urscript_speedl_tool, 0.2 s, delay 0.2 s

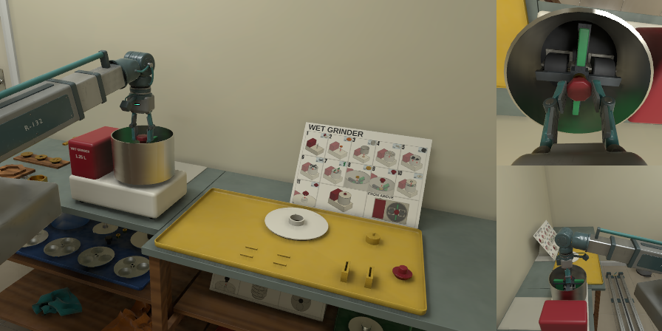R -318 415 1254, 0 100 1, -98 0 21, 38. Base. Camera 654, 2 37 93, 100 -5 0

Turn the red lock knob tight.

speedl(in_tool([0.000, 0.000, 0.000, 0.00, -0.01, -0.04]), a=5)
rq_move(118)
set_base([0.000, 0.000, 0.00])
